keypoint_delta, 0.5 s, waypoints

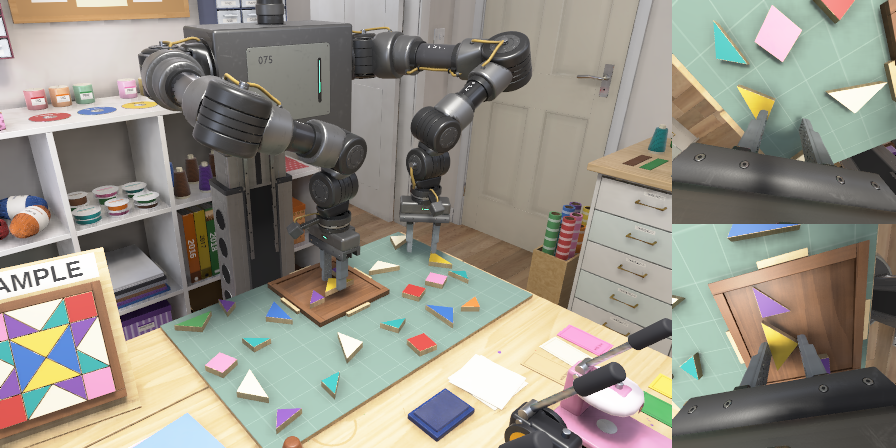R -5 555 921, 0 100 0, -64 0 77, 38. L 201 555 1066, 0 100 -1, -100 0 10, 45. Base. Camera 604, 0 42 91, 100 0 0

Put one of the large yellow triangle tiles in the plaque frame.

R500512501509499487490500511 L500500500 B500500500
